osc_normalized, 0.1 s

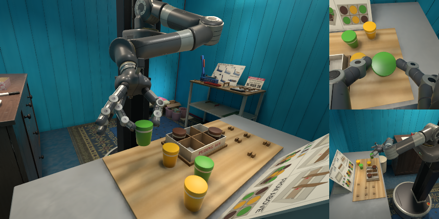R 546 -336 154, 74 -17 -64, -22 -97 0, 47, tips 0 -37 175, 30 113 166, 0 34 178, -30 111 167. Base. Camera 880 -559 341, -70 63 -34, 65 76 8

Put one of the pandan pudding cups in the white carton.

[0.044, 0.121, 0.007, 0.000, 0.000, 0.000, 0.58, 0.000, 0.000, 0.000, 0.000, 0.008, -0.011, 0.000, 0.000, 0.000, 0.000, 0.000, 0.000, 0.000, 0.000, 0.000]
